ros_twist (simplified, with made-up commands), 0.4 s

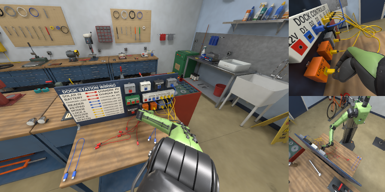R 401 -651 94, 59 -47 -65, -74 -63 -22, 2, tips 15 32 124, 16 55 126, 7 44 70, -10 41 62. Base. Head -60 36. Camera 94 -76 750, 41 -70 -58, -86 -50 0

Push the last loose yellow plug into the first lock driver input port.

twist: {linear: {x: 0.003, y: -0.004, z: -0.001}, angular: {x: 0.02, y: -0.01, z: -0.09}}
gripper: {position: 0.000}
thumb: {thumb_x: 0.005, thumb_y: 0.028, thumb_z: -0.019}
index: {index_x: 0.007, index_y: -0.025, index_z: -0.022}
middle: {middle_x: 0.000, middle_y: 0.000, middle_z: -0.009}
ring: {ring_x: 0.000, ring_y: 0.003, ring_z: -0.008}
cmd_vel: {linear: {x: 0.000, y: 0.000}, angular: {z: 0.000}}
head: {pan: 0.00, tilt: 0.00}
